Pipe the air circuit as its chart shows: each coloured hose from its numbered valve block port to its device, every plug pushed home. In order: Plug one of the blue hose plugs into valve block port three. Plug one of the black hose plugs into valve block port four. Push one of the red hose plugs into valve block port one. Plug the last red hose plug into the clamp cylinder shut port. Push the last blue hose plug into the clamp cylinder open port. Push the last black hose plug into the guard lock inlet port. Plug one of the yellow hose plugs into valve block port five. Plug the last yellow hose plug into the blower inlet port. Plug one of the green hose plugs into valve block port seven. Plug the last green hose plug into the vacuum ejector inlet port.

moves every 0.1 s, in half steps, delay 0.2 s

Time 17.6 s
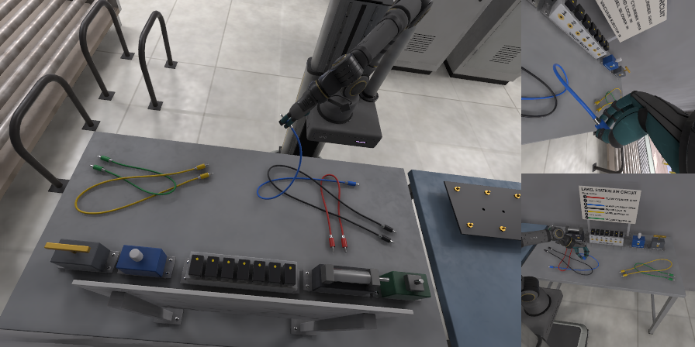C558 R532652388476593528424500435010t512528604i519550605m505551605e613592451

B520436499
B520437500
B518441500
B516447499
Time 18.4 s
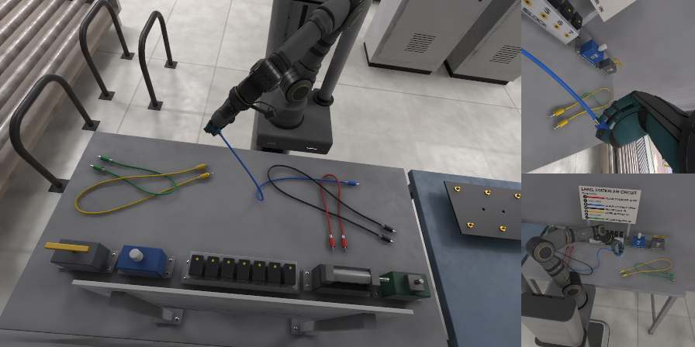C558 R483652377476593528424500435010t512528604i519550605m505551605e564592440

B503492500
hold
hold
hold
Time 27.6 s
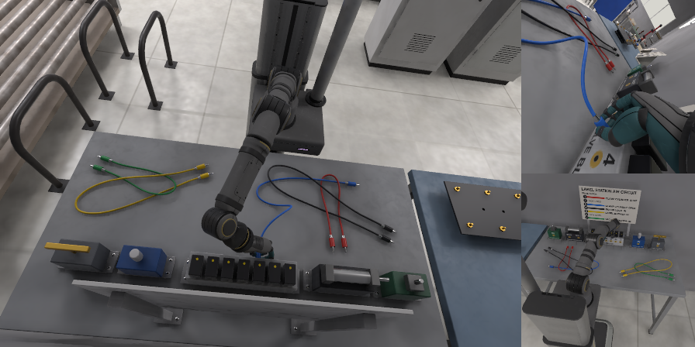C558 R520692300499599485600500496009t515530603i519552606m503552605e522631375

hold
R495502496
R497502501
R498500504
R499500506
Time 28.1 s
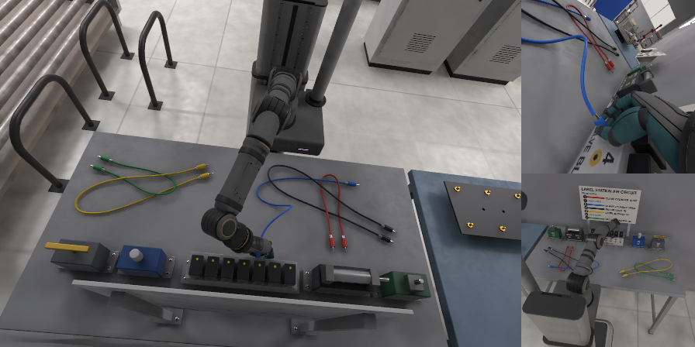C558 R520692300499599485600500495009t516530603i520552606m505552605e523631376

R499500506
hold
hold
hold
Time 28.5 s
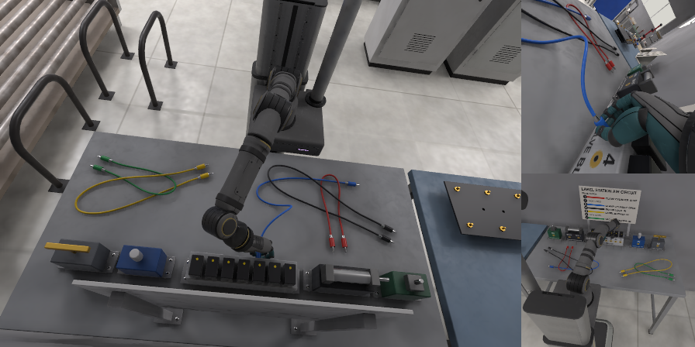C558 R520692300499599485600500495009t515530603i519552606m505552605e523628376

hold
Rt501519492i499487495m500489495
R497500501t500507498i500496499m500496499
Rt500499500i500501500m500501500
R497500501t500499500i499502500m500501500
R497496501t500499500i499502500m500502500
R499490502t500498500i499502500m500502500
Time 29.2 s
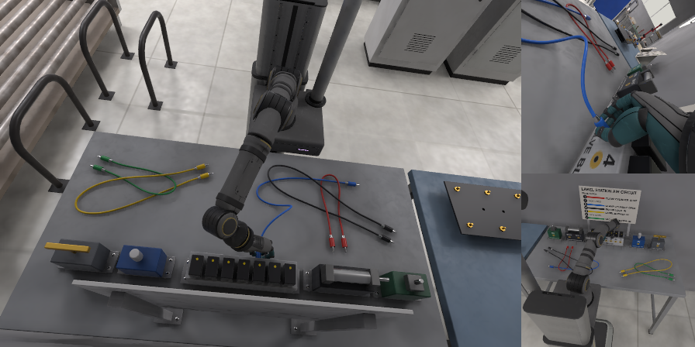C558 R520692300499599485600500495013t515528604i519554606m505553605e523629376

R505476504500504500500t500494500i500506500m500505500
R512462507500508500500t499492500i501506499m500507499
R530456511503516499500t499493501i501504499m500504500
R548458514504526500500t499496501
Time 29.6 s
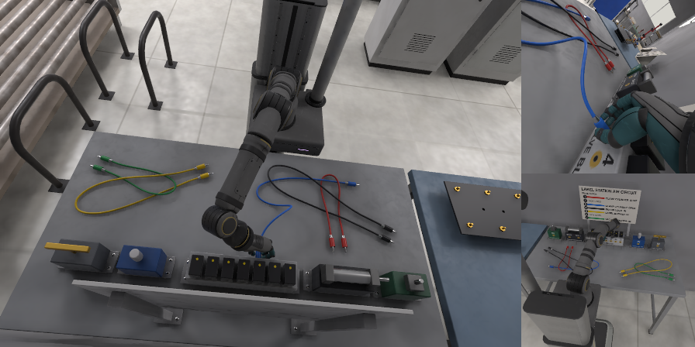C558 R521690301499599485600500494021t514524604i519558606m505557605e524626377

R565466517505536498500
R575470517507544499500t499499500
R581474519507548499500
R585476519508548497500
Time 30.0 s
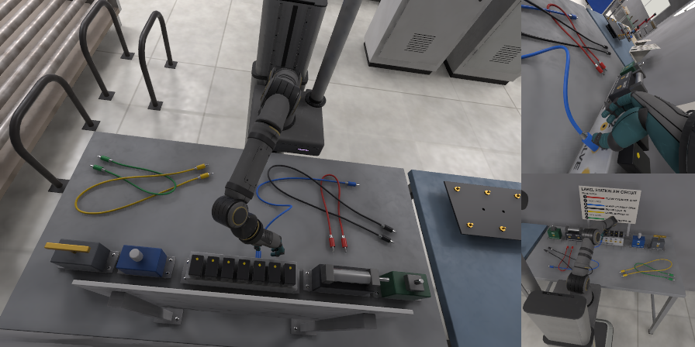C558 R528684303497599487598500480029t513519605i519561605m505560605e530615383

R585478519506548496500
R585478519506550496500
R585482519506550496500e552456551
R585484519506550496500
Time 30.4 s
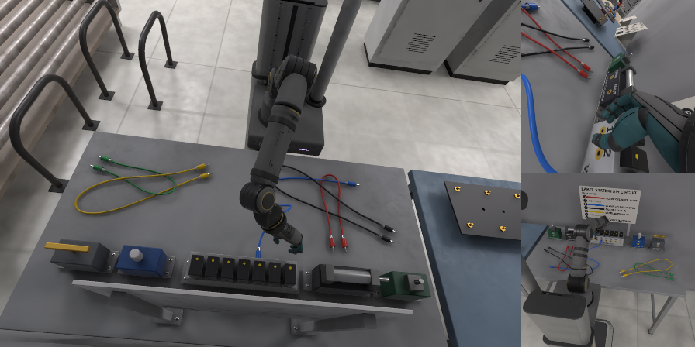C558 R541681306496600492589500455029t513518604i519561605m505560605e538606390

R583490518506548496500
R583494518505548493500
R583498518505548493500
R584498517505550493500
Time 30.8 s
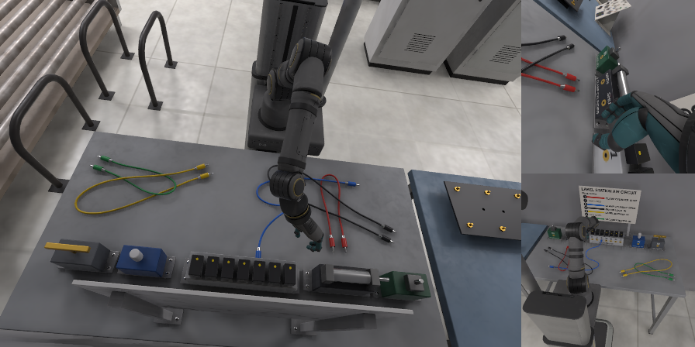C558 R555679309496600496574500432029t513518604i519561605m505560605e545600398

R584498517502550494500
R584498517502550494500
R583498518502550494500
R583500518503550493500
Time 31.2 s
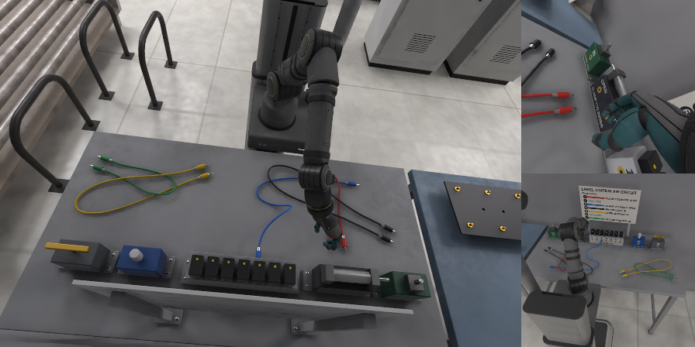C558 R568679311499600499553500415029t513518604i519561605m505560605e551598404

R583500518503550493500
R583500518501550492500
R586500517501550492500
R585502519499550493500e598534544
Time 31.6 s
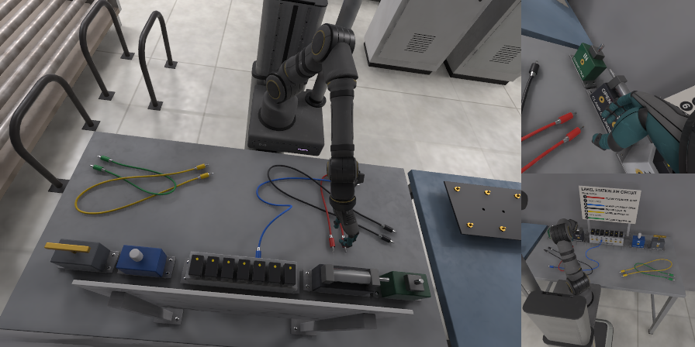C558 R581679315502600502529501404029t513518604i519561605m505560605e561598409

R583506518499550493500e604546547
R583510518499550493500
R585512519497550492500
R585516519497548492500
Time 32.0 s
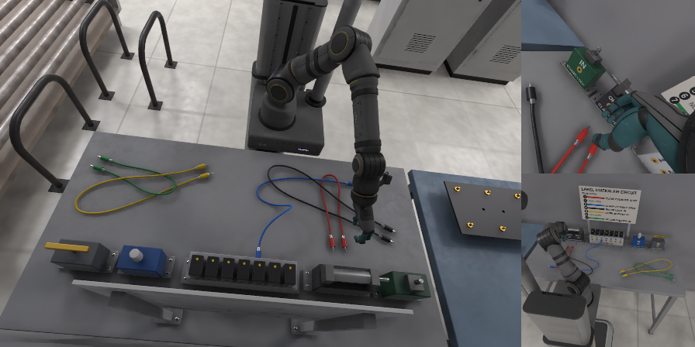C558 R595680317506600501502501400029t513518604i519561605m505560605e577604415

R585520519497548492500
R581524519496548494500
R571532517498542495500
R557540514498534495500
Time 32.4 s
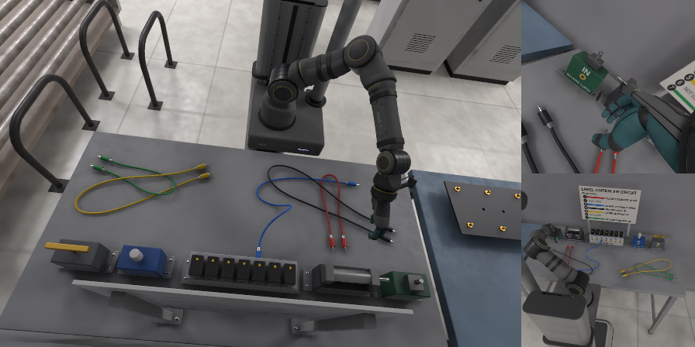C558 R608683320510599498476500403029t513518604i519561605m505560605e590616421

R537540509499524497500
R520534504
R508524501
hold
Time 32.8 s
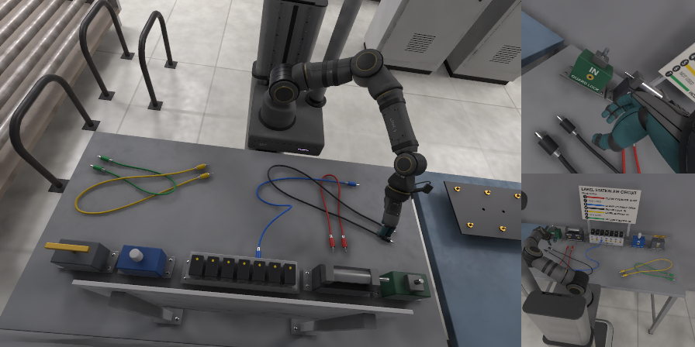C558 R617688322511599495459500409029t513518604i519561605m505560605e596625422

R498506499
hold
hold
hold
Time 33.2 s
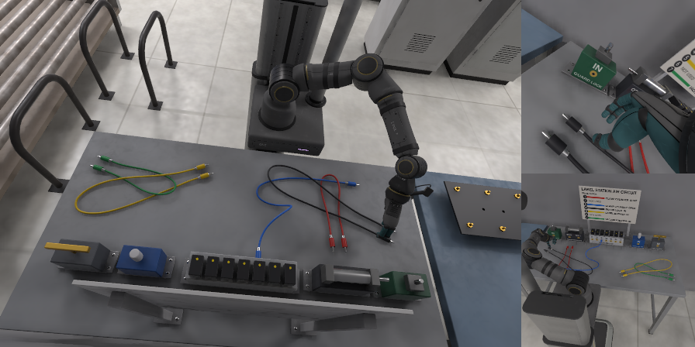C558 R618691322511599494457500410029t513518604i519561605m505560605e597626422

R503504497t500503500i501498500m500497500
R511512494501502498500i500499500m500498500
R524524489501504498500t501512497i500494499m500494498
R535536485t500501500i500499500m500499500
R535542485500506500500t500508498i500496499m500495499
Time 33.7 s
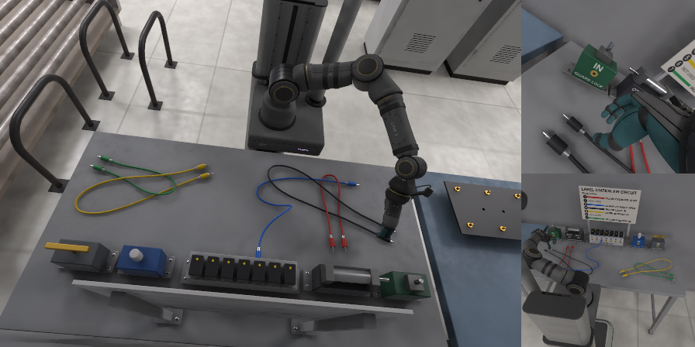C558 R619692322511599495457500410025t513521604i520559605m505558605e597628421

R530546487t499496502i500500501m500501501
R519544491t500502500i500498500m500498500
R509540495t500495501i500501501m500502501
R503530497
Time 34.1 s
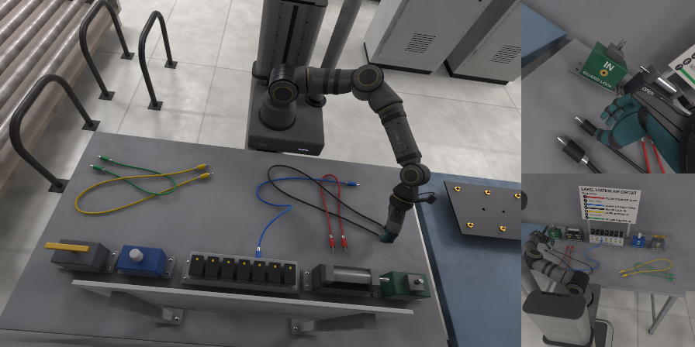C558 R624698320511599494454500411018t513525604i520556605m505555605e599635417

R500520500
R498512499
hold
hold
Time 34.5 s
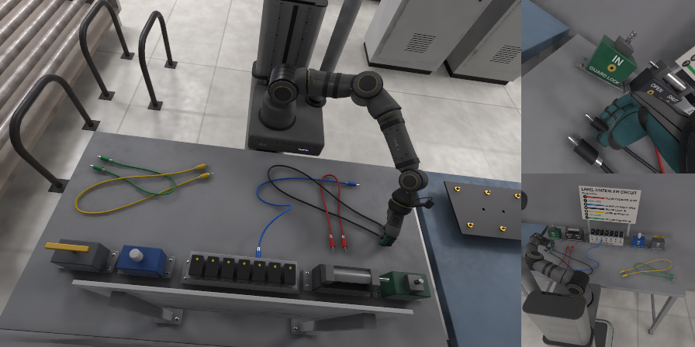C558 R625703319511599494454500411022t513522604i520557606m505556605e599637416

Rt500503500i500496499m500498500
R499500502t500505500i500493499m500496500
hold
R499500502t500504500i500496500m500496500
Rt500499500i500501500m500496500
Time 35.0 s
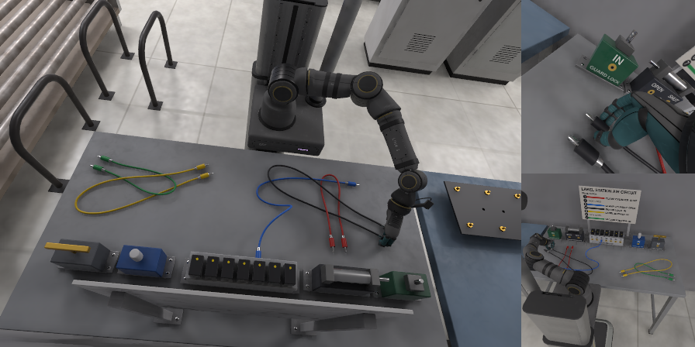C558 R625703319511599494454500411015t513525604i520552605m505553605e599637416

Rt500503499i500499500m501500500
Rt501511497i499496499m500497499
Rt502519493i499492497m500494497
Rt502520493i498491497m499492497
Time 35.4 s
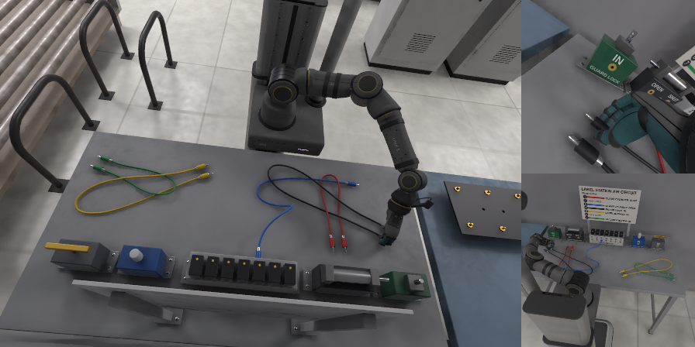C558 R625703319511599494454500411014t513525604i520551605m506551605e599637417

Ri498490496
hold
R498492499
R496482498
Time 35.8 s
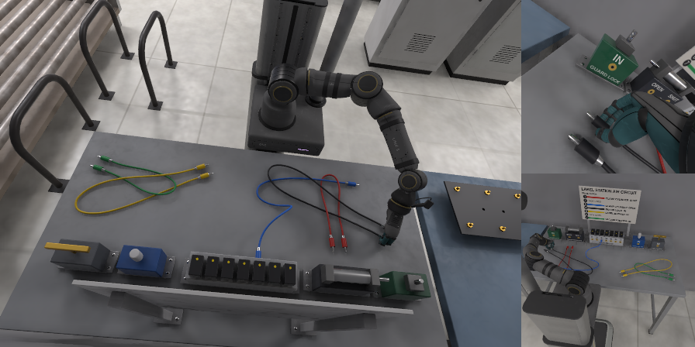C558 R625703319511599494454500411011t513528604i519551605m505551604e599637417

R493462497499500497500
R488442493
R475420487498498495500
R462404482497496492500e480444507
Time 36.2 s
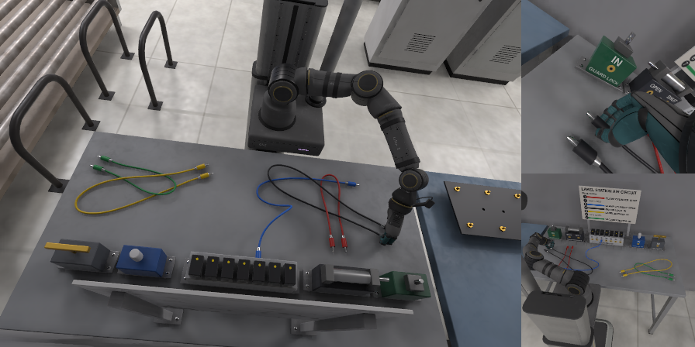C558 R625700319512599494454500411011t513528604i519551605m505551605e599634417

R452394475496496489500
R445390472494496489500
R441388470494496489500
R441386470494496489500
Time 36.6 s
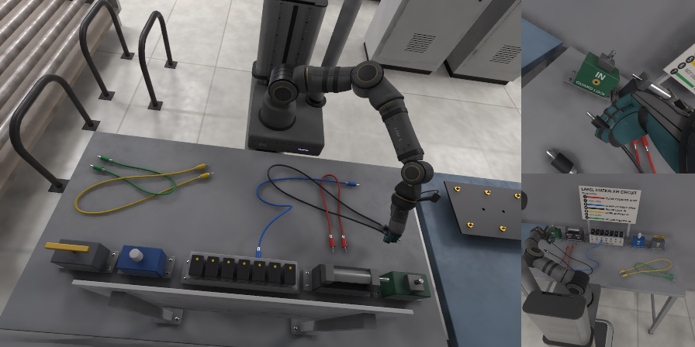C558 R620685316516598492456500410011t513528604i519551605m505551605e595625418

R440386472494496489500
R437386475493496486500t501518493m500492496
R433388480492500483500
R430388485490502478500
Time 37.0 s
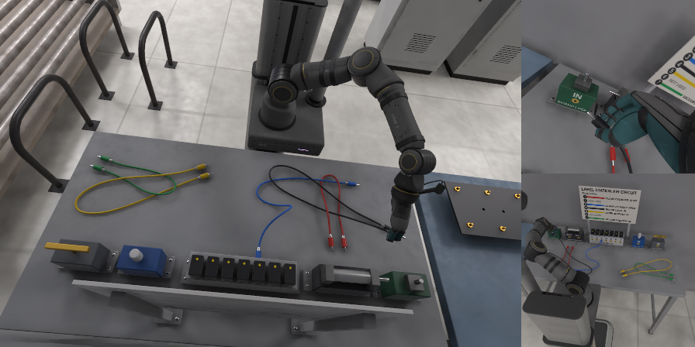C558 R611668312523597490458500409011t513528604i519551605m505551605e588614417

R428390491489506476500
R425390492487506475500e444444519
R424392494487508475500
R422394495487508475500
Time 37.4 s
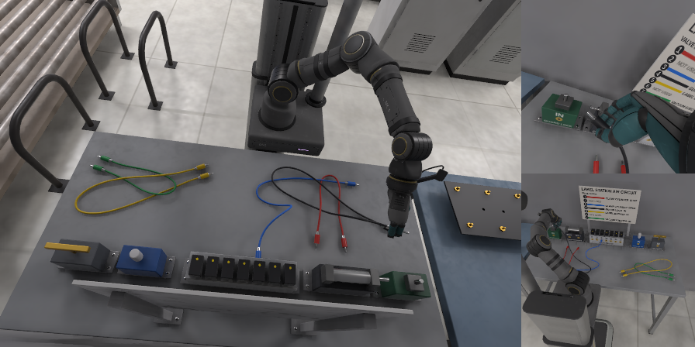C558 R601650309533593484457500410010t513528604i519551605m506551605e579604419

R421396497487508475500
R418400499489510476500
R410410503489514480500
R403418508490516483500
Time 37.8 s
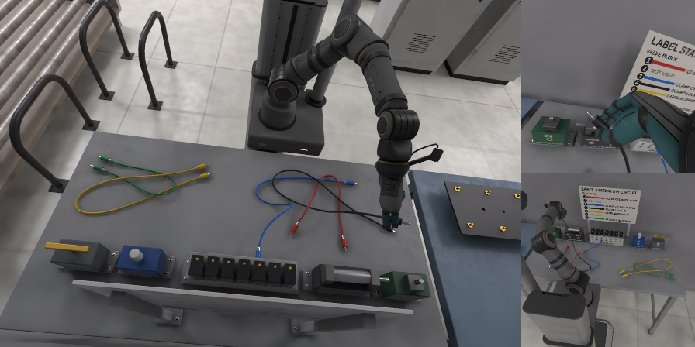C558 R590633308545586475453499412010t513528604i519551605m506551605e569597422

R395428511492520488500
R389434515494522489500e467482527
R386438516493524491500
R385440518493524491500
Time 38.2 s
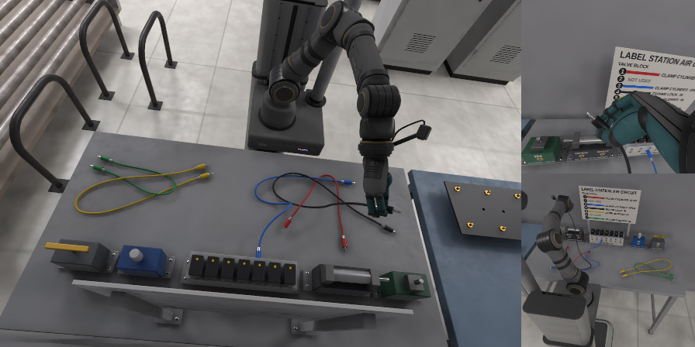C558 R575620309550580467445499416010t513528604i519551605m506551605e561593426

R385444518495524491500
R386450523494524493500
R385466529495526496500i499491497m499491495
R387484536497528497500
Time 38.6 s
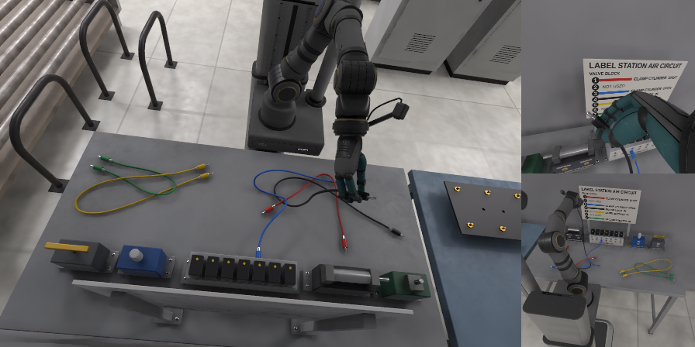C558 R557611312549576458435500424010t513528604i519551605m506551605e559591430

R384502542500530500500
R384512546500530500500
R383520550502532501500
R385522551502532501500
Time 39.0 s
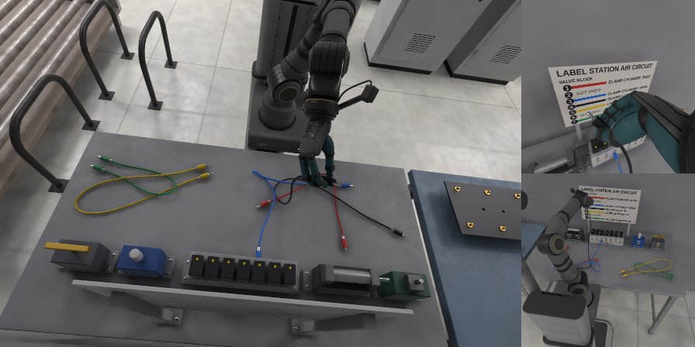C558 R539608317543575449424500435010t513528604i519551605m505551604e561592433

R385524551502532501500
R385526551504532502500e509504504
R387530550504532502500e504502500
R391536547506532502500e504502495
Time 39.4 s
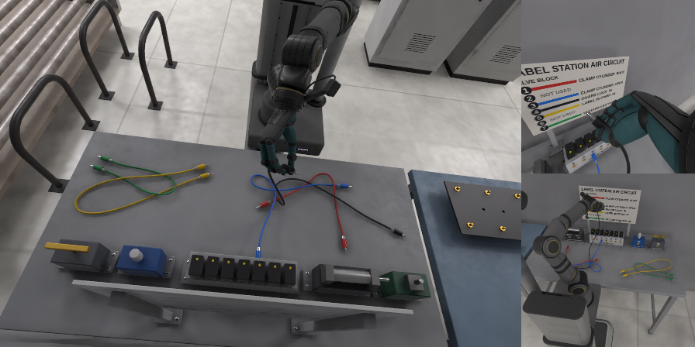C558 R521612325534575443414500449010t513528604i519551605m505551604e564593434

R404550541511532505500e508504486
R417566536517532507500
R432584532523532508500
R441596527525532508500
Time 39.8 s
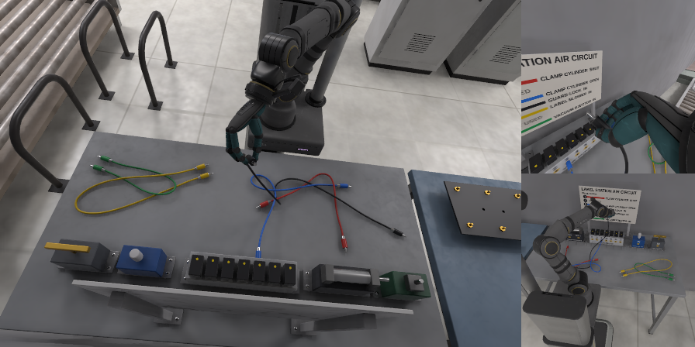C558 R504618332523577441407500464010t513528604i519551605m505551604e564593433

R446602525527532507500
R449604524530532506500
R451602523531532504500
R454596522529528504500
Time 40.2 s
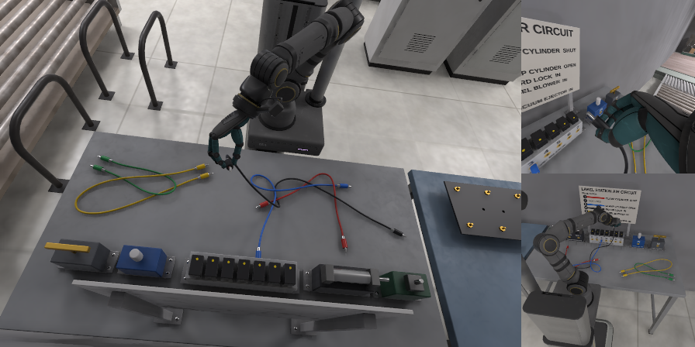C558 R495633337510585449402500480010t513528604i519551605m505551604e567595426

R462578518523524503500
R470558513516516503500
R482534507t500517493i499491497m500492496
R490518502504504500500
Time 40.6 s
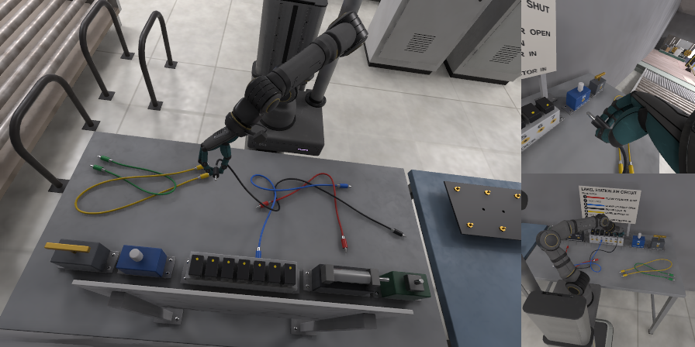C558 R488648340502592461400500495010t513528604i519551605m505551604e568598417

hold
R497502501
hold
hold
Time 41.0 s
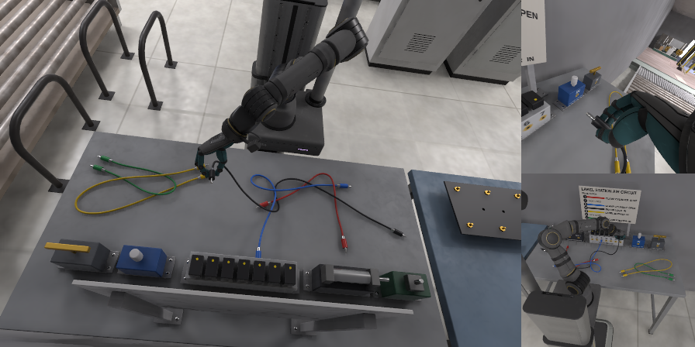C558 R486651341500593463400500498011t512528604i520550605m506551604e568599415

hold
hold
Rt502517494m499491496
hold
hold
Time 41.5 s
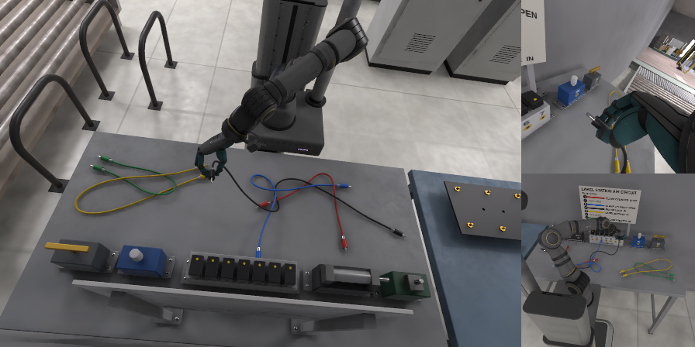C558 R486651341501593463400500498011t512528604i520550605m506551604e568599415

hold
hold
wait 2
R506508492503502499500
R515520485504502500500e505508489
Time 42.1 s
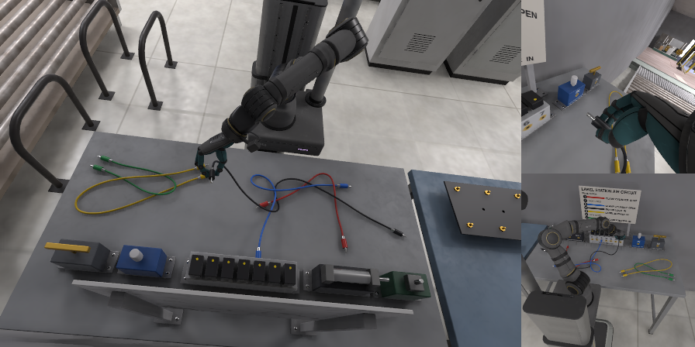C558 R486651341501593463400500498011t512528604i520550605m505551604e568599415

R532544470509504499500e514518473
R547564457513504501500
R560582447517506501500
R566594441518506499500
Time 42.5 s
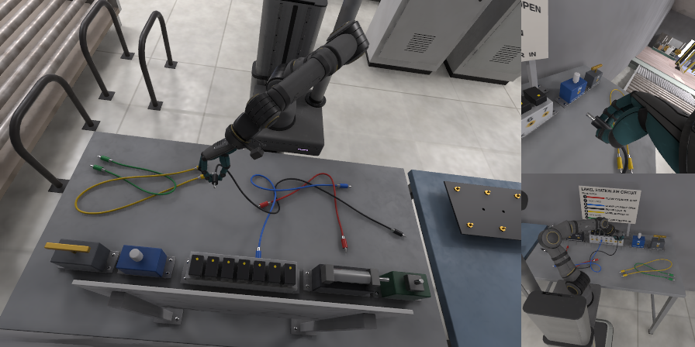C558 R490656338500594467400500500011t512528604i520550605m505551604e570601412

R570600439520508500500
R570602439520508500500t503518494
R568604438520506498500
R565604439519506497500
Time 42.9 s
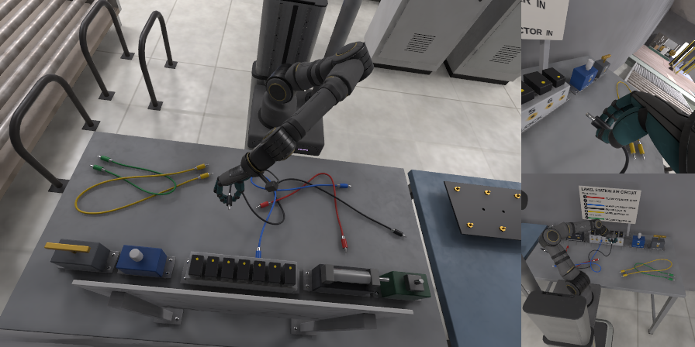C558 R501671329498597477400499503011t512528604i520550605m505551604e575610402

R555596439514506497500
R542586442512504498500
R526564455
R513542471
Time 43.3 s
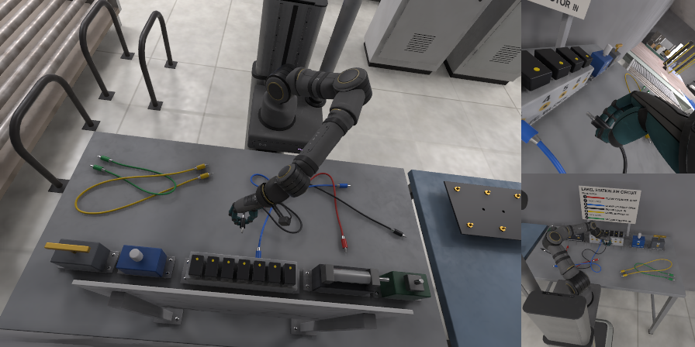C558 R510686319498599486400499507011t513528604i520551605m505551604e577622392

R503522482
hold
R498504495
R497502497
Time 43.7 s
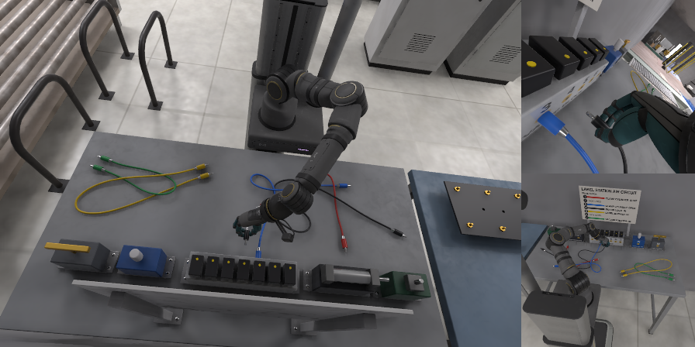C558 R512692315499599487400500507011t514528604i520551605m505551604e576626389

hold
hold
hold
hold
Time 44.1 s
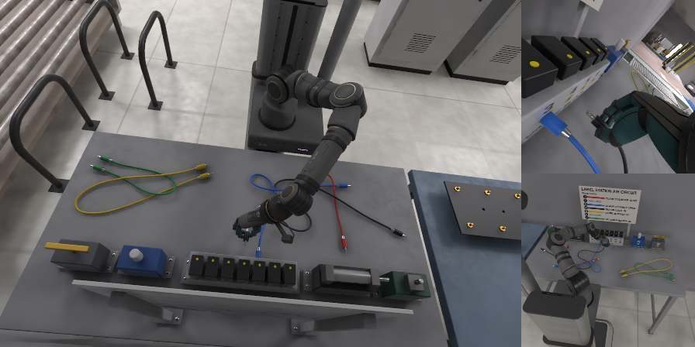C558 R512692315499599487400500507011t514528604i520551605m505550604e576626388

hold
hold
hold
hold
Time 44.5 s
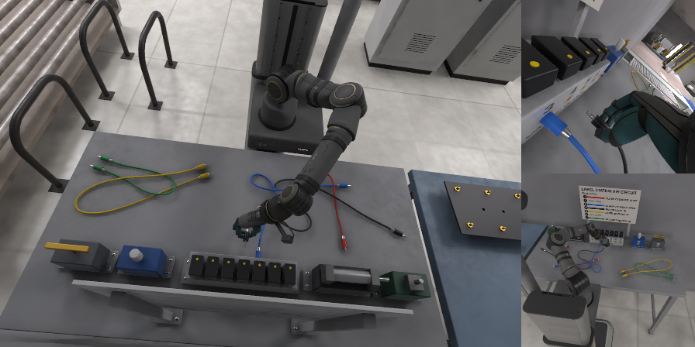C558 R512692315499599487400500507011t514528604i520551605m505550604e576626388

hold
R498500495
R498500488501498498500
R497502477503496499500t500518493m499493497
R496502468503494499500
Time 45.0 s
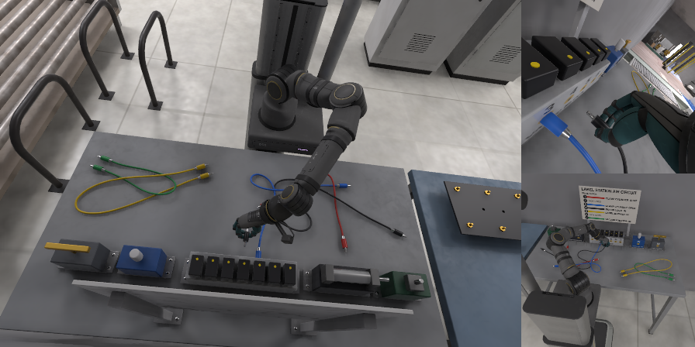C558 R512692314499599487400500507011t514527604i520551605m505550604e575627388

R495504465502494501500
R495502465500494500500
R497502472
R497500477
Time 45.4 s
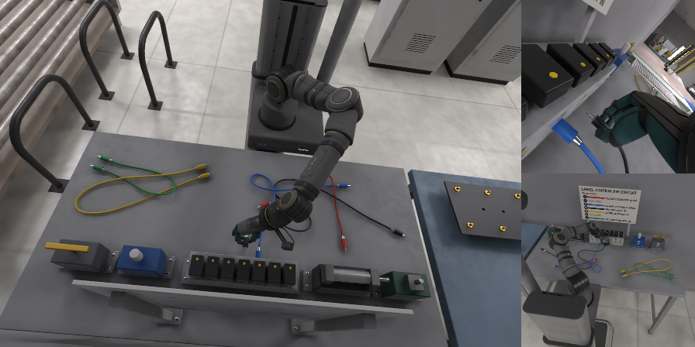C558 R511693309499599488400500504010t513528604i520551605m504551604e572629385

R498500480
R497500481
R497500486
R498498490
